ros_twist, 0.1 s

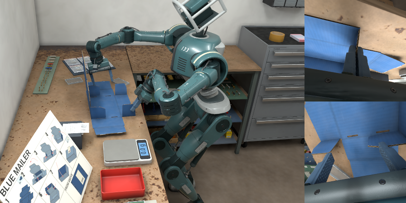R 513 -118 96, -22 -1 -97, 97 2 -22, 89. L 389 113 47, 55 0 -83, -1 100 0, 2. Base. Camera 690 1509 913, -24 -83 -50, -97 24 6

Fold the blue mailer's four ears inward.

right_twist: {linear: {x: 0.000, y: 0.000, z: 0.000}, angular: {x: 0.00, y: 0.00, z: 0.00}}
right_gripper: {position: 0.090}
left_twist: {linear: {x: 0.006, y: 0.002, z: 0.000}, angular: {x: -0.05, y: 0.14, z: 0.00}}
left_gripper: {position: 0.000}
cmd_vel: {linear: {x: 0.000, y: 0.000}, angular: {z: 0.00}}
